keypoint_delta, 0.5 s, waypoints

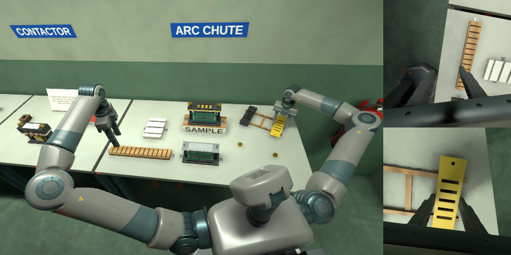R 516 900 835, 0 100 0, 85 0 -52, 58. L -381 645 548, 0 100 0, -17 0 98, 60. Base. Camera 923, -4 73 68, 100 6 0

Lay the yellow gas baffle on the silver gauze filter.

R469441487508500498490500500 L500500500 B500500500
